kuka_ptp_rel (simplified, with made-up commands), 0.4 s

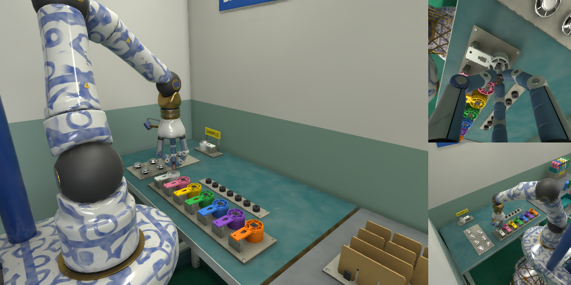R joints -89 26 -63 121 30 51 12, 360 221 81, 0 0 -100, 100 -5 0, 13, tips 0 -14 146, 11 7 146, -14 8 146. Torso joints 457. Base. Camera -41 -468 416, 61 73 -32, 77 -64 -1

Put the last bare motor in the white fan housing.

PTP_REL {A1 0.25, A2 -0.15, A3 0.46, A4 0.08, A5 -0.20, A6 -0.20, A7 -1.02}
GRIP(0.0)
